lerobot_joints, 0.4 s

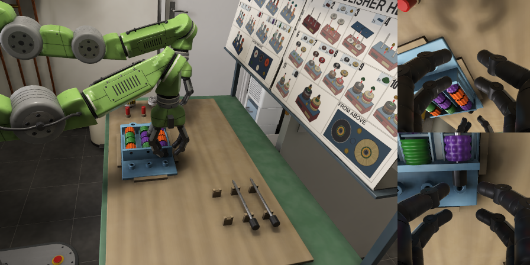R joints -18 14 57 39 52 -138 70, 578 -39 82, 3 0 -100, 100 0 3, 30, tips 18 -23 147, 18 23 146, -18 23 146, -18 -23 147. L joints 6 42 29 35 74 -148 -144, 641 201 110, -10 -24 -97, 92 -39 0, 28, tips 18 22 147, 18 -22 146, -18 -22 147, -18 22 146. Torso joints 724. Base. Camera 460 -701 582, 25 80 -54, 97 -24 9
{"right_j1.pos": -17.8, "right_j2.pos": 14.3, "right_j3.pos": 56.5, "right_j4.pos": 39.0, "right_j5.pos": 52.2, "right_j6.pos": -138.0, "right_j7.pos": 70.1, "right_grip.pos": 24, "right_thumb_x.pos": 18.0, "right_thumb_y.pos": -22.9, "right_thumb_z.pos": 147.0, "right_index_x.pos": 18.4, "right_index_y.pos": 23.0, "right_index_z.pos": 146.3, "right_middle_x.pos": -18.4, "right_middle_y.pos": 22.7, "right_middle_z.pos": 146.2, "right_ring_x.pos": -18.4, "right_ring_y.pos": -22.8, "right_ring_z.pos": 146.6, "left_j1.pos": 6.1, "left_j2.pos": 41.9, "left_j3.pos": 29.2, "left_j4.pos": 35.1, "left_j5.pos": 74.4, "left_j6.pos": -148.1, "left_j7.pos": -144.3, "left_grip.pos": 22, "left_thumb_x.pos": 18.4, "left_thumb_y.pos": 22.4, "left_thumb_z.pos": 146.6, "left_index_x.pos": 18.4, "left_index_y.pos": -21.6, "left_index_z.pos": 146.4, "left_middle_x.pos": -18.4, "left_middle_y.pos": -22.3, "left_middle_z.pos": 146.6, "left_ring_x.pos": -18.4, "left_ring_y.pos": 21.7, "left_ring_z.pos": 146.5, "t1.pos": 724.1, "forward.pos": 0.0, "left.pos": 0.0, "turn_left.pos": 0.0}

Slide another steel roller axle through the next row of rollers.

{"right_j1.pos": -9.4, "right_j2.pos": 19.9, "right_j3.pos": 51.2, "right_j4.pos": 40.2, "right_j5.pos": 48.8, "right_j6.pos": -133.6, "right_j7.pos": 58.4, "right_grip.pos": 24, "right_thumb_x.pos": 18.0, "right_thumb_y.pos": -22.2, "right_thumb_z.pos": 146.4, "right_index_x.pos": 18.4, "right_index_y.pos": 22.3, "right_index_z.pos": 146.1, "right_middle_x.pos": -18.4, "right_middle_y.pos": 22.8, "right_middle_z.pos": 146.2, "right_ring_x.pos": -18.4, "right_ring_y.pos": -22.1, "right_ring_z.pos": 146.4, "left_j1.pos": 6.1, "left_j2.pos": 41.9, "left_j3.pos": 29.1, "left_j4.pos": 35.1, "left_j5.pos": 74.4, "left_j6.pos": -148.1, "left_j7.pos": -144.3, "left_grip.pos": 22, "left_thumb_x.pos": 18.4, "left_thumb_y.pos": 22.4, "left_thumb_z.pos": 146.7, "left_index_x.pos": 18.4, "left_index_y.pos": -21.7, "left_index_z.pos": 146.4, "left_middle_x.pos": -18.4, "left_middle_y.pos": -22.4, "left_middle_z.pos": 146.5, "left_ring_x.pos": -18.4, "left_ring_y.pos": 22.0, "left_ring_z.pos": 146.6, "t1.pos": 724.0, "forward.pos": 0.0, "left.pos": 0.0, "turn_left.pos": 0.0}
